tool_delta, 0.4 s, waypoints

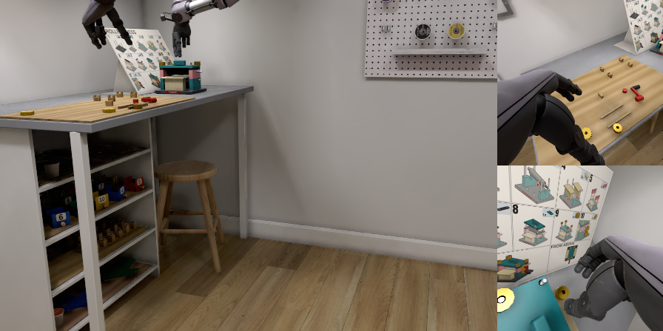R -305 36 2163, 1 100 0, -24 1 97, 44, tips 15 17 124, 23 76 125, 5 77 125, -11 40 66, -27 38 60. L -379 -12 1409, 26 90 34, 84 -3 -55, 96, tips 15 10 124, 26 -104 125, 5 -104 126, -11 -40 66, -27 -38 59. Base. Camera 998, 0 24 97, 100 1 0

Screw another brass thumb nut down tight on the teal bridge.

R496510499499501413500t500499500i500500500m500500500r500500500l500500500 L500500500500500500500t500501500i500500501m500501500r500500500l500500500 B500500500
